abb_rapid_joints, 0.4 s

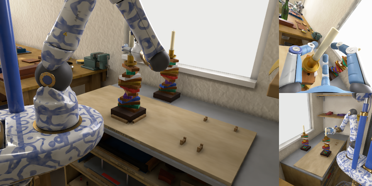R joints 31 18 10 131 79 95 -61, 411 122 349, 16 99 3, 99 -16 4, 39, tips 0 -32 147, 22 12 146, -22 13 146. Torso joints 577. Base. Camera -49 -721 499, 48 80 -36, 87 -49 5
MoveAbsJ [31.5,17.6,10.5,131.0,78.8,95.5,-60.6], vmax, fine, tool0;
g_MoveTo 38.7;
Set_thumb [0.0,-31.7,147.4];
Set_index [21.5,12.5,146.3];
Set_middle [-22.1,12.8,146.3];
Set_torso [576.8];
Set_base [0.0,0.0,0.0];

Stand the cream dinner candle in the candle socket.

g_MoveTo 62.3;
Set_thumb [0.0,-40.4,146.2];
Set_index [33.2,19.2,146.3];
Set_middle [-33.8,19.2,146.1];
Set_base [0.1,0.0,0.0];
